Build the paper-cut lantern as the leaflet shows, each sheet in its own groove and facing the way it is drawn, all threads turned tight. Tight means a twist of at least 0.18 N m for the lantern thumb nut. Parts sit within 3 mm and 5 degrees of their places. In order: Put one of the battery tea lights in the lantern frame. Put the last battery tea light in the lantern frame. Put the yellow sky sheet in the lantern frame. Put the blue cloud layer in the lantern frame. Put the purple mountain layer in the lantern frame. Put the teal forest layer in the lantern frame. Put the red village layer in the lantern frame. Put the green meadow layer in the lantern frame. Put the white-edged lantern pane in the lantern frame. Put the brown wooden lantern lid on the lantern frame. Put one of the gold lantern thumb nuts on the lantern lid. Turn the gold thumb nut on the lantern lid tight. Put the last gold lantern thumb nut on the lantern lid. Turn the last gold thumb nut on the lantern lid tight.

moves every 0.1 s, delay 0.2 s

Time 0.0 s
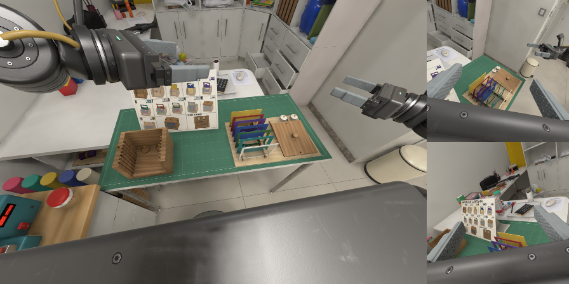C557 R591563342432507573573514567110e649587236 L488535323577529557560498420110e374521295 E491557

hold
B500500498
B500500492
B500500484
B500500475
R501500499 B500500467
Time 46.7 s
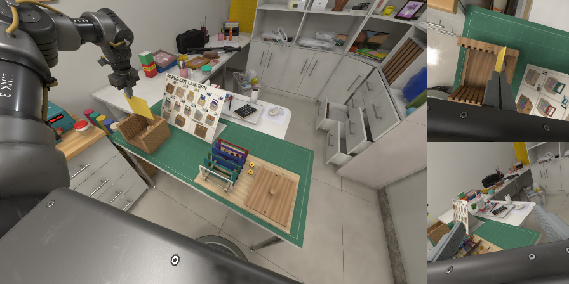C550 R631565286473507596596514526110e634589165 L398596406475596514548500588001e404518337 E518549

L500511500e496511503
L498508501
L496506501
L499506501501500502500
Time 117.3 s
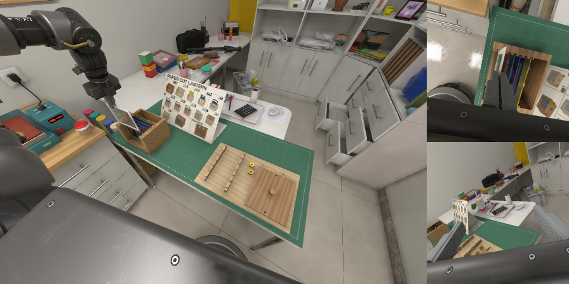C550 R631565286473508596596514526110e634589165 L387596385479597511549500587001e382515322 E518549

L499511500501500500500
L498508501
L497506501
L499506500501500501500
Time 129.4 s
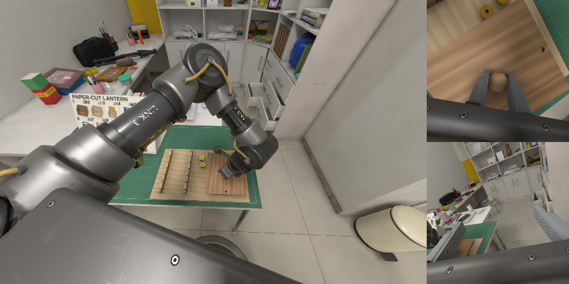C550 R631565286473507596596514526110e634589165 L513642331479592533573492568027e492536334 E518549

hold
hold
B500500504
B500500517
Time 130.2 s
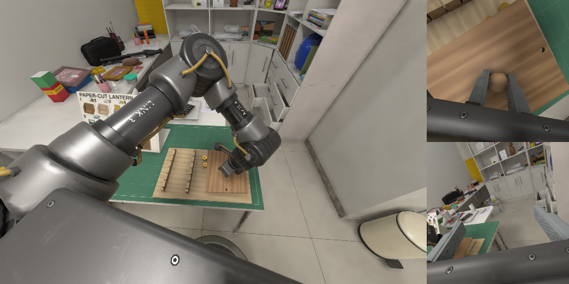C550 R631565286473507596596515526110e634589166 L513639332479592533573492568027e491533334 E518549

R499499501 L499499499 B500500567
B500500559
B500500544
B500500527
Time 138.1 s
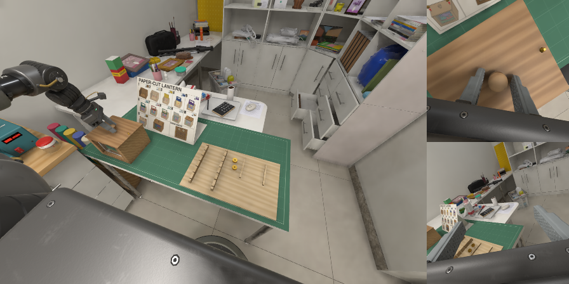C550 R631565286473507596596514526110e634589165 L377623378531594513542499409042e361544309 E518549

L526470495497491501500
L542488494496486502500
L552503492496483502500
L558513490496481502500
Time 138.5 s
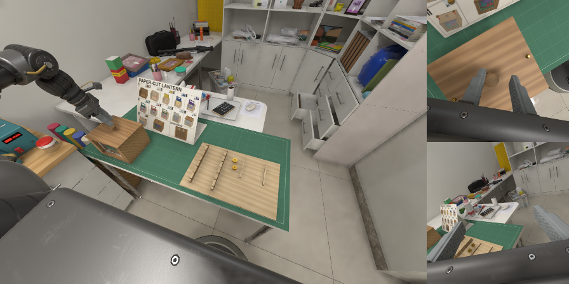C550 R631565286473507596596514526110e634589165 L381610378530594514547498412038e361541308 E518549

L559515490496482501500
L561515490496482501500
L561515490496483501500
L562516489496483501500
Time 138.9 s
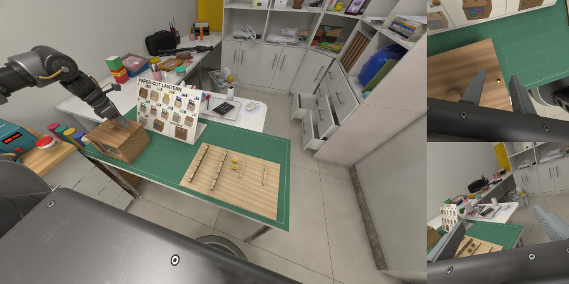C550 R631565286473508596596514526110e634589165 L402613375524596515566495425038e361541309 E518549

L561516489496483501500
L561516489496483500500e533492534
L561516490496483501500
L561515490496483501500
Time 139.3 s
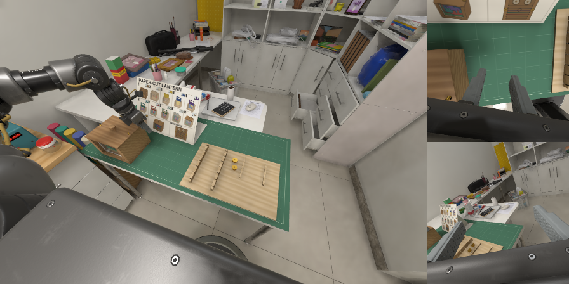C550 R631565286473508596596514526110e634589165 L424619371518597515581493442038e369540319 E518549

L561515490496483501500
L561515489496483501500
L560516489496483501500e560501534
L561516489496483501500
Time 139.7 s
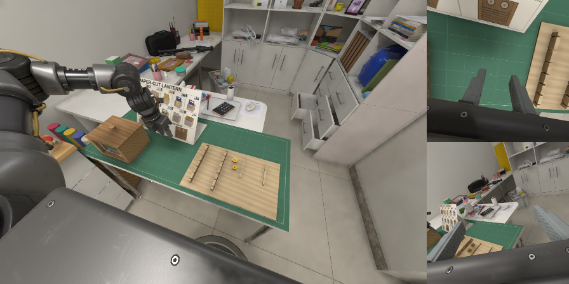C550 R631565286473508596596514526110e634589165 L447625367514598513592492461038e385538333 E518549

L560515489496482501500
L561515489497482501500
L561515489496483502500
L560516489496483502500
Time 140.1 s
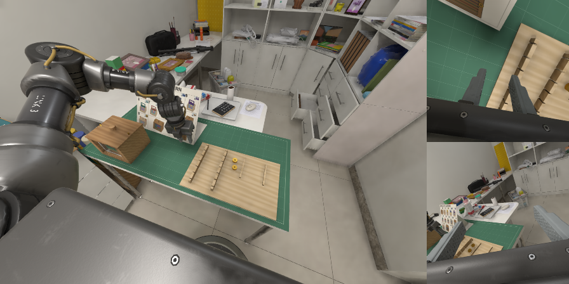C550 R631565286473508596596514526110e634589165 L470631363509599511598493483038e408539345 E518549

L560515489496483501500e568512508
L560515489497483501500e567510503
L560515489497483501500e566512499
L561516489496483501500
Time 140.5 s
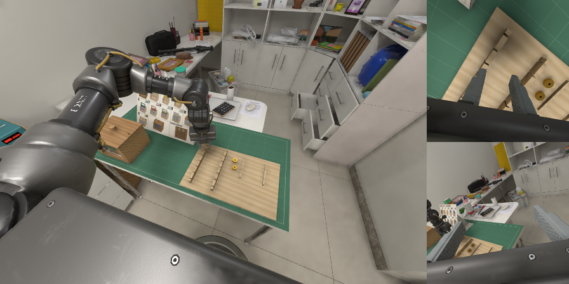C550 R631565286473508596596514526110e634589165 L490636359505600508600495503038e434544350 E518549

L560517489496482501500
L555522490496483502500
L547524491497484502500
L530518494498490501500
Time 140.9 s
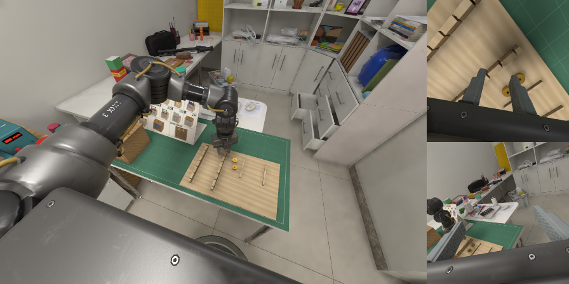C550 R631565286473508596596514526110e634589165 L515643355502600503596497528038e458549349 E518549

hold
L501501501
hold
hold
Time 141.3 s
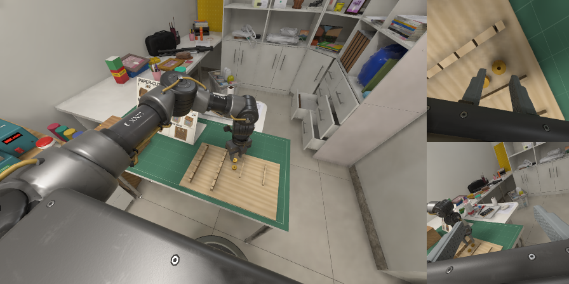C550 R631565286473507596596515526110e634589165 L528650352499600499591501542038e473556345 E518549

L500509501
L499517502501499499500
L498524503
L498522504
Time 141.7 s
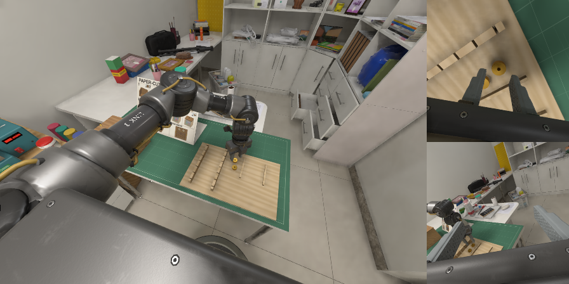C550 R631565286473507596596514526110e634589165 L528650353500600500591500542038e473556345 E518549

L499516502
hold
hold
hold
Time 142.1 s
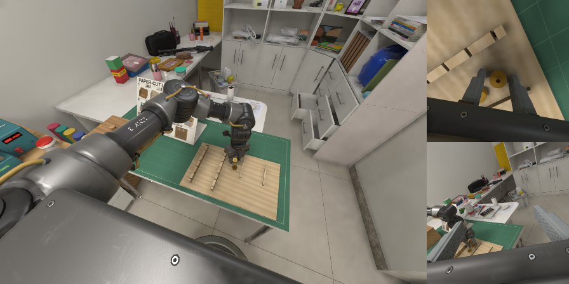C550 R631565286473508596596514526110e634589165 L528658354501600500590499543038e474562344 E518549

hold
hold
hold
L500500501
hold
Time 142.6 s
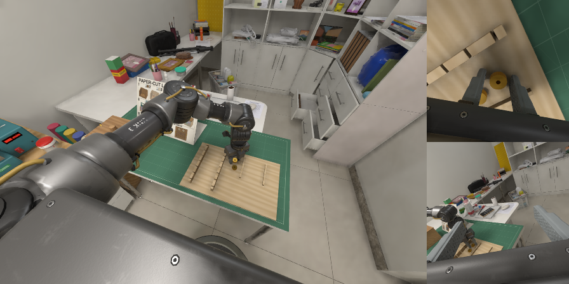C550 R631565286473507596596514526110e634589165 L528659354501600501590499543038e473562344 E518549

hold
hold
L500500500500500500462
hold
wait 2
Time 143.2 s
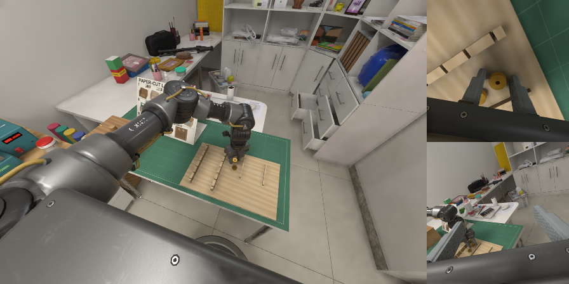C550 R631565286473507596596514526110e634589165 L528659354501600501590499543038e473562344 E518549

hold
hold
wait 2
L499476499500492500500
L496454500500484500500e490466506
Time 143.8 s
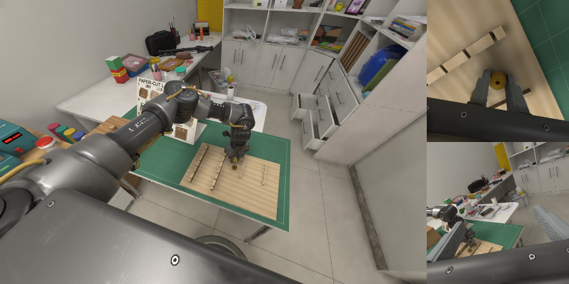C550 R631565286473507596596514526110e634589165 L528659354501600501590499543024e473562344 E518549

L482444503500478500500e477453511
L464454505499477500500e464455511
L448468509499477500500e450467512
L440479511499477500500e441480511
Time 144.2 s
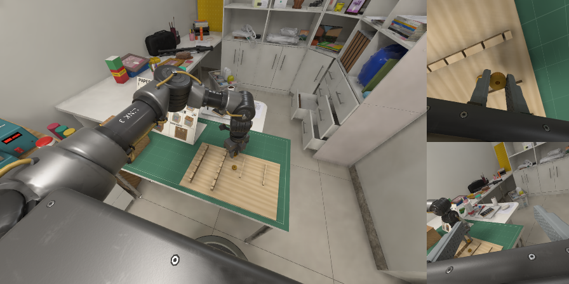C550 R631565286473507596596515526110e634589165 L524644354501600501580499560024e470553346 E518549

L436486513499477501500e440489508
L436487512499477501500e439489504
L436487512500477500500e440484500
L437487511500478500500e441483496
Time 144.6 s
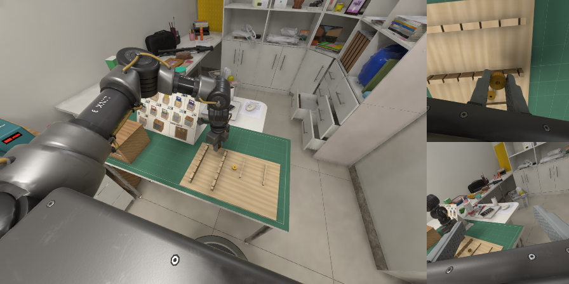C550 R631565286473507596596514526110e634589165 L502636358500600500559499581024e449543350 E518549

L437487512500478500500e442487493
L436489512499477501500e443492490
L436487512499477500500e442492486
L436487512499477500500
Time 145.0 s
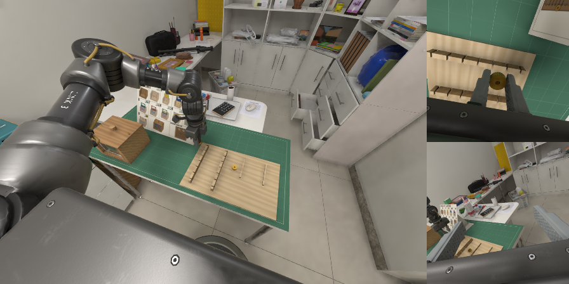C550 R631565286473507596596514526110e634589165 L478631363501600501533499594024e427538349 E518549

L436487512500477500500
L437487512500477501500
L438488512500478501500e457489478
L437487512500478501500e461488477
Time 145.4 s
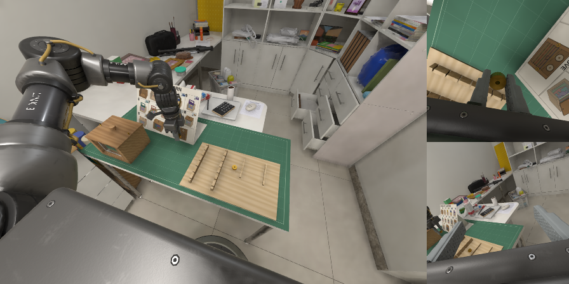C550 R631565286473507596596515526110e634589165 L457627367501600500507500600024e405536343 E518549

L437487512500478500500e463490476
L436487512500477500500
L436487512500477500500
L437488512500477501500
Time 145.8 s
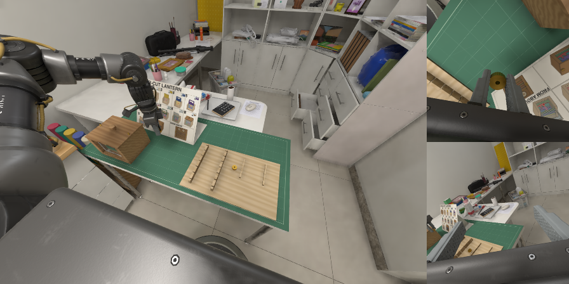C550 R631565286473507596596514526110e634589165 L431622372501600500474500597024e389533335 E518549

L437488512500477501500
L437488512500477501500
L437488512500478501500
L436489512500478501500e491498491
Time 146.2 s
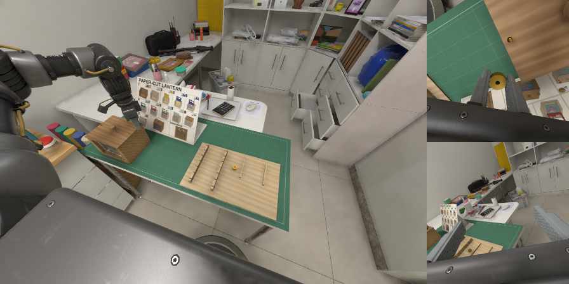C550 R631565286473507596596514526110e634589165 L407617376501600500447500585024e378534326 E518549

L436490513500478501500
L435491513500477501500
L436493513500477501500
L437497513501477501500
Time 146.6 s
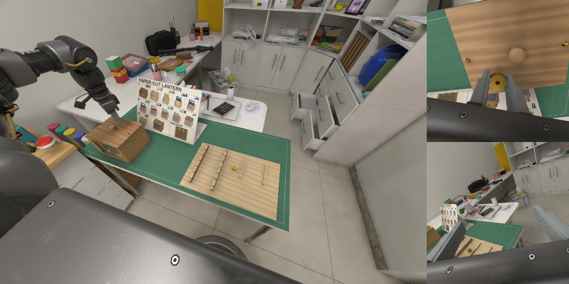C550 R631565286473507596596514526110e634589165 L383613381501600500425501566024e374534322 E518549

L442504512500477501500
L450511510500478502500
L470510508500486502500
Le512506510
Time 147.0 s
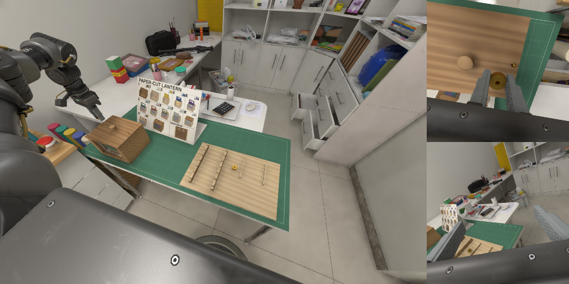C550 R631565286473507596596514526110e634589165 L360613385501600500408501540024e378536327 E518549

hold
hold
hold
L500507498
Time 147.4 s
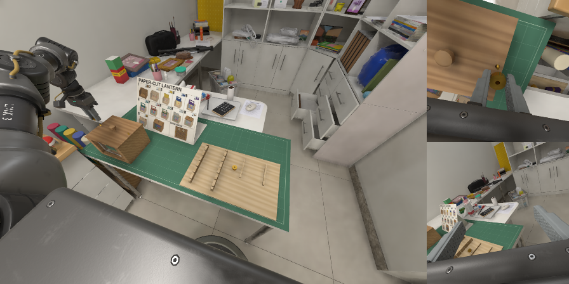C550 R631565286473508596596514526110e634589165 L355615386500600500405500532024e384539332 E518549

L499514497
L499516496501500499500
L500513498501500499500
L500509499
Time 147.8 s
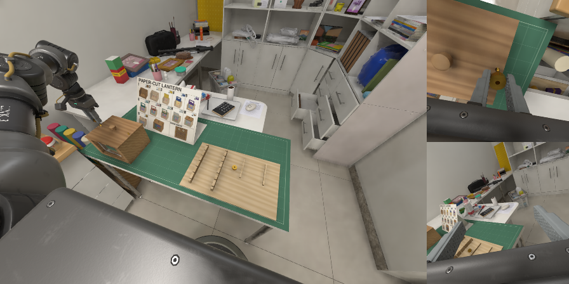C550 R631565286473508596596514526110e634589165 L355617385499600500405500532024e383540331 E518549

L501506500
L500504500
L500504500
L500504500
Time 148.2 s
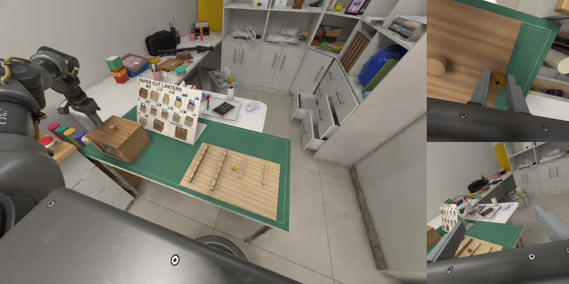C550 R631565286473508596596514526110e634589165 L355622385500600500405500532024e380542330 E518549

L500504500
L500505500
L500507500
hold
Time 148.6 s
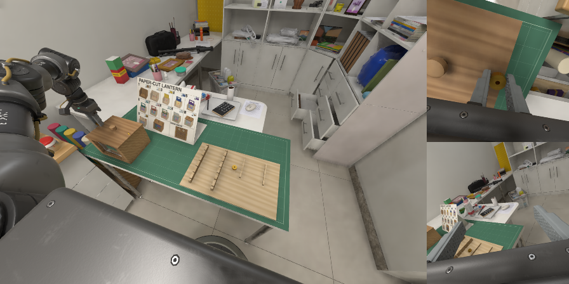C550 R631565286473507596596514526110e634589165 L355622386500600501405500532024e380543330 E518549

hold
hold
L499501500
L499494500
L500482501
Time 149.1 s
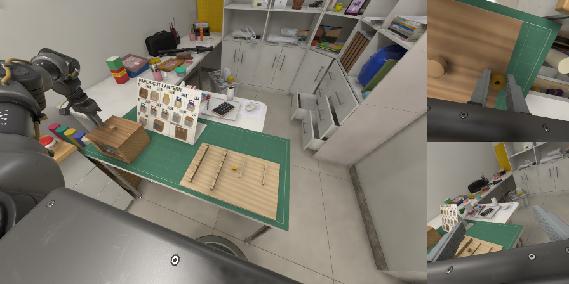C550 R631565286473507596596514526110e634589166 L355622386500600501405500532024e380543330 E518549

L501472501
L502477500
L502491500
L500502500
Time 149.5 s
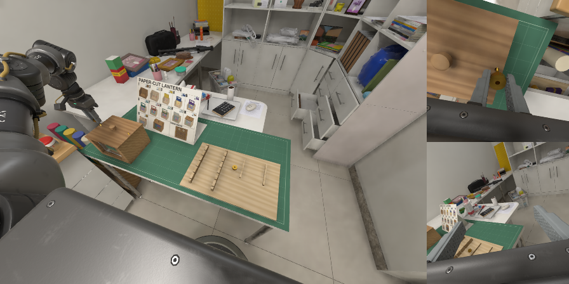C550 R631565286473508596596514526110e634589165 L355616386500600501405500532024e382540330 E518549

hold
hold
hold
hold
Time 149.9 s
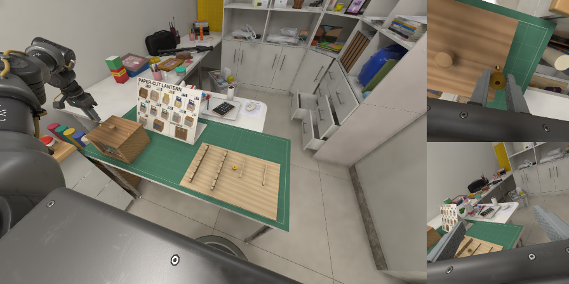C550 R631565286473508596596514526110e635589165 L355615385500600500405500532024e383539331 E518549

hold
L499507500
L498514500
L499516500499500501500
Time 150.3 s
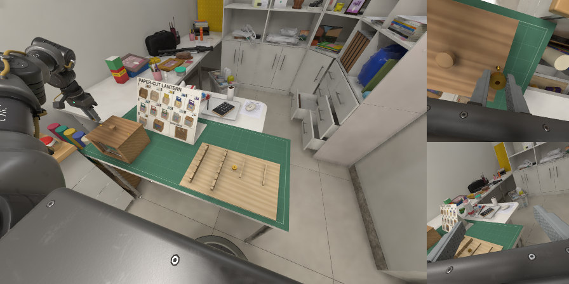C550 R631565286473507596596514526110e634589165 L355615386500600500405500532024e382539331 E518549

L500513500
L501509501
L500506500
L500505500
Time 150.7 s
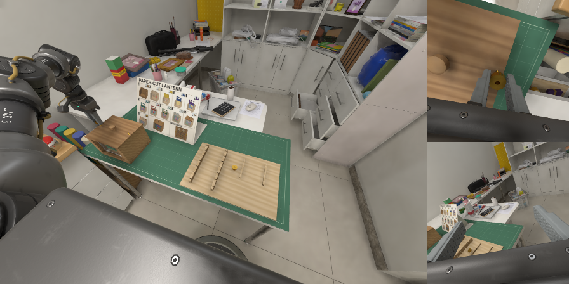C550 R631565286473508596596514526110e634589165 L355621386499600499405500532024e383542331 E518549

L500504499
L500504500
L500503500
L500504500
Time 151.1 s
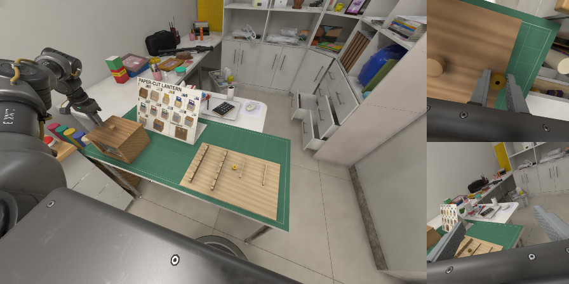C550 R631565286473507596596514526110e634589165 L355623386499600500405500532024e383543331 E518549

L500504500
hold
hold
hold
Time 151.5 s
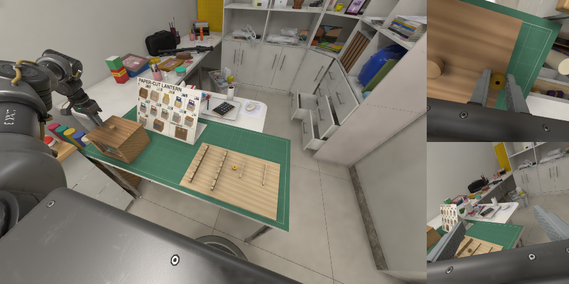C550 R631565286473507596596514526110e634589165 L355624386499600500405499532024e382544332 E518549

L500502500500522500500
L500502500500544500500
L500502500500559499500
L500502500500562499500
L501502500500563500500e499499498
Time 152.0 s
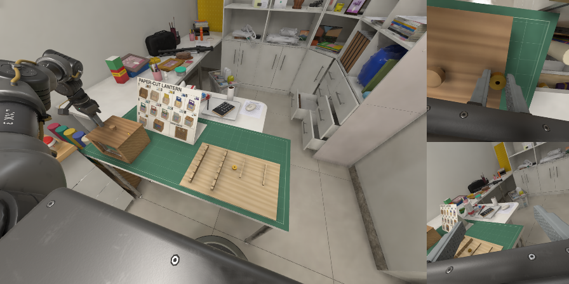C550 R631565286473507596596514526110e634589165 L355624386499600500416499554024e382543331 E518549

L501502500500562500500
L501503500500562500500e500504500
L501503499499562500500
L501503499499562500500e501502501
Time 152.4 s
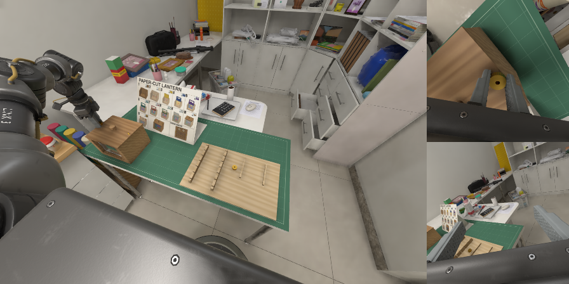C550 R631565286473507596596514526110e634589165 L355624386499600500479500598024e381542330 E518549

L501503499499563500500
L501503499499563500500e500501500
L501503499499562500500e500502501
L501503498499562500500e501504501
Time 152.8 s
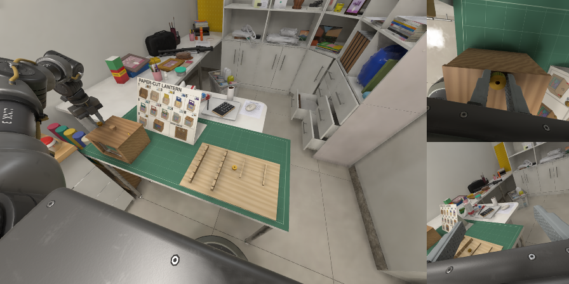C550 R631565286473507596596515526110e634589165 L354624386500600501555500583024e381542331 E518549

L501503498499562500500
L500503498499562500500e499501500
L500503498499562500500e500503501
L500503498499562500500
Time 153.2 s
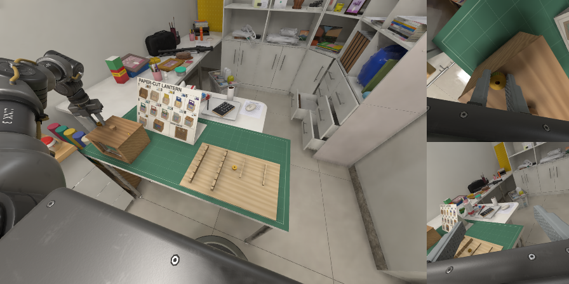C550 R631565286473507596596514526110e634589165 L355624386500600501598500519024e382542331 E518549

L500503498499562500500e501502501
L499503499499562501500
L499503499499558501500
L499503499500541501500
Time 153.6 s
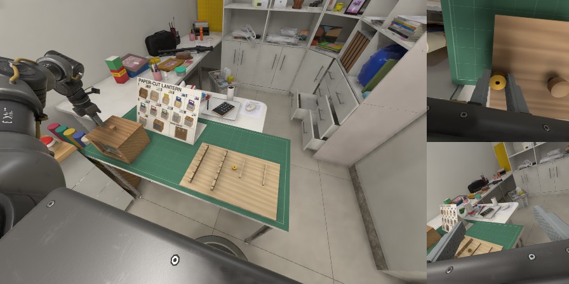C550 R631565286473507596596514526110e634589165 L355624386500600501583500444024e381542331 E518549

L498503499500520500500
hold
hold
hold
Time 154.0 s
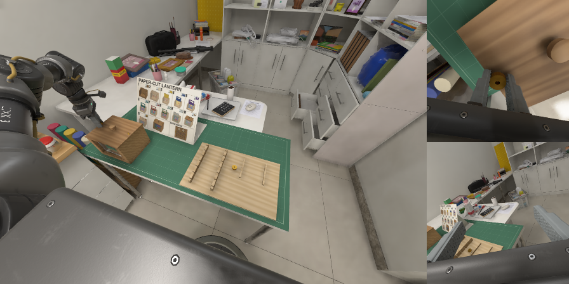C550 R631565286473507596596515526110e634589165 L355624386500600500542501409024e381540330 E518549

L498503499499500500510
L498503499500500500509
hold
L500501500500500500500
L500499500500488500500
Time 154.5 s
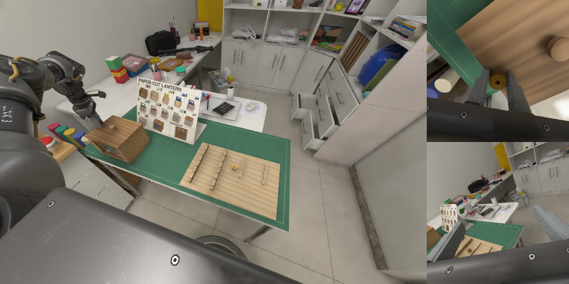C550 R631565286473507596596514526110e634589165 L355624386500600500541500409034e381541330 E518549

L500499501500466500500
L500500500500447500500
L500500500500438500500
L500500500500437500500
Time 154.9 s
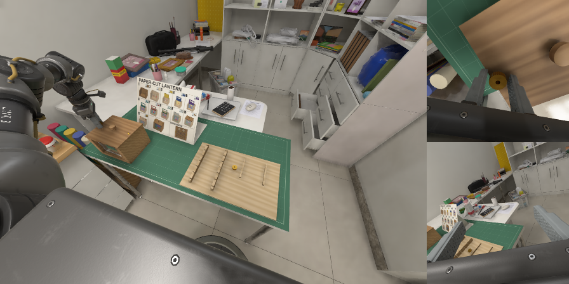C550 R631565286473507596596514526110e634589165 L355624386500600500555500417033e381541330 E518549

L500499500500437500500
L500499500500437500500
L500500500500436500500e503504503
L500500500500436500500e499500501
